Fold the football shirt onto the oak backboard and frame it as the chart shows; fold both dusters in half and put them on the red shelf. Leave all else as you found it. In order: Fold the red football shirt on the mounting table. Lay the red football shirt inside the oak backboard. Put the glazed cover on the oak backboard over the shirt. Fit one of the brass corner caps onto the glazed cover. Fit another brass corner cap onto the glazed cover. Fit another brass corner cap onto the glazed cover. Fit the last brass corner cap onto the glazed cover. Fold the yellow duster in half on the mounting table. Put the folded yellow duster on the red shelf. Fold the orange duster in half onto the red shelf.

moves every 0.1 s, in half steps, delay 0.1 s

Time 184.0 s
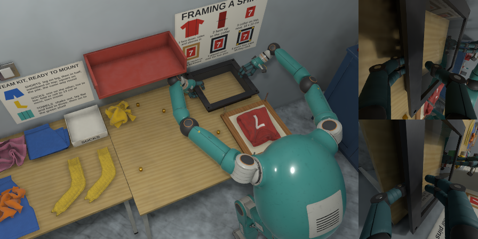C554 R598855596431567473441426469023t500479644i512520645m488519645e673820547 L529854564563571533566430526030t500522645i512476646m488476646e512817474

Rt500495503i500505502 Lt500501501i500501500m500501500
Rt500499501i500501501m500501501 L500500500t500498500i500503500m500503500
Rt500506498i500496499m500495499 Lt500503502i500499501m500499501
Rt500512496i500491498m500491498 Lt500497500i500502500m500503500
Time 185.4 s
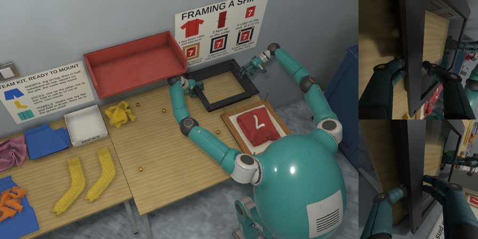C554 R598855596431566472441425469016t500482644i512517646m488516645e673820547 L529854564563571533566430526017t500516645i512482646m488482646e512817474

Lm500504499
Lt500496499i500503499
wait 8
R497498500t500512496i500490496m500490497 L501498502m500504499
R496496498i500489496 L503496500
R496494498t500513495i500488496m500489496 L504494502t500496498
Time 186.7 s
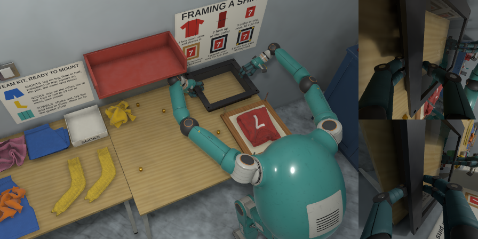C554 R598855596431566472441425469016t500482644i512516646m488515645e673820547 L529853564563571532566430526016t500516645i512483646m488483646e513817474

R495492496i500489496 L504492502
R495490496 L504490502i500504499
R496490498 L504486502t500497499
R496490498 L504484502m500506498
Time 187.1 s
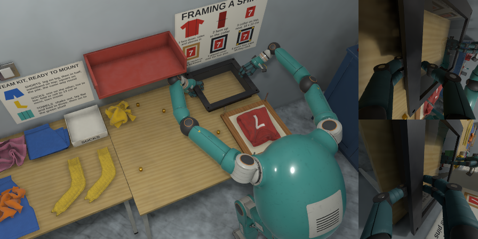C554 R597854596431566472441425469015t500483643i512516645m488515645e673820547 L529853564562571532566430526015t500514644i512482646m488482647e513817474

R496490498 L507484502t500497499i500506498m500507498
R496490498 L507484502t500496499i500507498m500508498
R495492496 L507486502i500508498
L506488501t500495498i500509497m500510497
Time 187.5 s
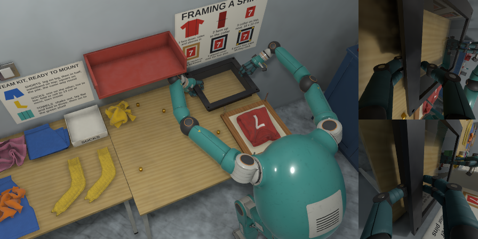C554 R597852596431567472441425469014t500484643i512516645m488515645e673819547 L529851565562571532566430527015t500513644i512481646m488481647e513816474

Lt500495498i500510497
Lt500494498i500511497m500511497
R496498498 Lt500493497m500512496
Li500512496
Lt500492497i500513496m500513496
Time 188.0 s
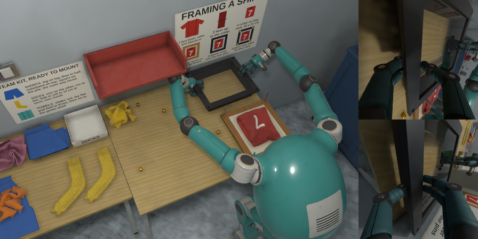C554 R597851596431566472441425470014t500484643i512515645m488515645e672819547 L529851564562571532566430527014t500512644i512481647m488482647e513816474

Lt500491496m500514495
Lt500490496i500514495 B500498500
Lt500489495m500515495 B500496500
R498498497 Li500515495
Lm500515494
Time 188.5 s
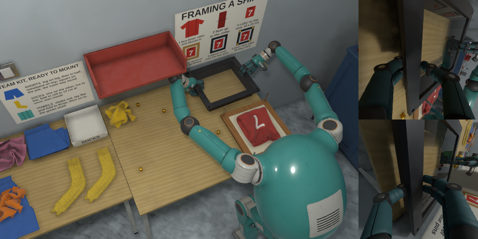C554 R598851596431566472441425469014t500484643i512515645m488515645e673819547 L529851565562571532566430527014t500512644i512482646m488482647e513816474

Rt500511497i500489496m500489496 L504492502
hold
hold
hold
